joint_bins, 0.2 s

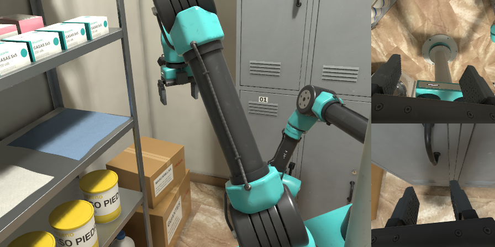R joints 13 82 91 31 -58 -19, 633 -333 505, 66 -41 -63, -56 -83 -5, 51. L joints -20 22 107 -22 60 29, 556 177 1086, 0 0 -100, -5 -100 0, 94. Camera -443 561 1515, 83 -33 -44, -39 -92 -5

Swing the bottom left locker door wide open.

127 144 111 137 111 125 138 128 128 128 128 128 128 255
